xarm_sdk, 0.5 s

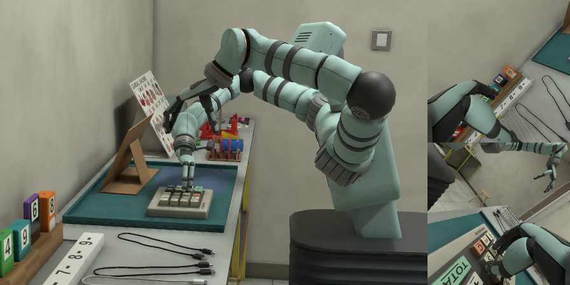R 497 -61 65, 0 27 -96, -15 95 26, 22, tips 13 21 105, 18 56 105, 3 57 106. L 439 348 316, 0 0 -100, -100 0 0, 81, tips 13 10 103, 18 -89 104, 3 -90 105. Base. Camera 270 1816 616, 8 -97 -22, -100 -9 3
right.set_servo_cartesian([496.5, -61.3, 65.3, 164.7, 2.2, -171.8])
right.set_gripper_position(236)
right.move_thumb(12.8, 21.1, 104.8)
right.move_index(17.7, 55.6, 105.0)
right.move_middle(3.4, 56.6, 105.6)
left.set_servo_cartesian([439.4, 348.5, 316.3, 179.9, 0.0, -89.9])
left.set_gripper_position(850)
left.move_thumb(12.7, 10.3, 103.3)
left.move_index(17.8, -89.0, 104.3)
left.move_middle(3.5, -89.5, 105.2)
base.move(0.0, 0.0, 0.0)

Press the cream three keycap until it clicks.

right.set_servo_cartesian([493.9, -43.1, 56.7, 173.5, 2.2, -171.8])
right.set_gripper_position(241)
right.move_thumb(13.0, 21.4, 104.9)
right.move_index(17.7, 56.4, 105.8)
right.move_middle(3.5, 56.3, 105.5)
left.set_servo_cartesian([439.0, 349.8, 315.9, 179.9, -0.1, -89.9])
